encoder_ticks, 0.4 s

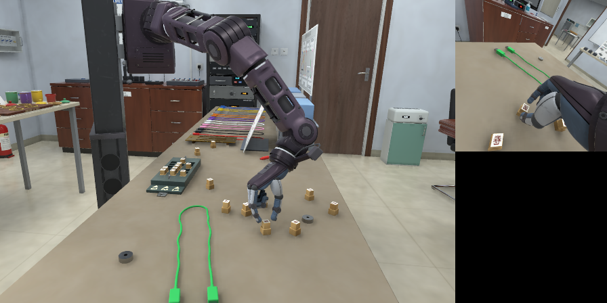R joints 69 71 -131 56 -82 70 -3, 210 -617 37, -2 -29 -96, -100 7 0, 11, tips 13 22 104, 13 56 105, 6 37 62, -9 34 55, -18 33 50. Torso joints 751. Base. Camera -68 -1168 359, 31 91 -28, 95 -32 1
2831,2859,552,2688,1115,2840,2016,11,13,22,104,13,56,105,6,37,62,-9,34,55,-18,33,50,751,0,0,2048

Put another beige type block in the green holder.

2785,2831,560,2641,1149,2817,1994,11,13,22,104,13,56,105,6,37,62,-9,34,55,-18,33,49,751,0,0,2048
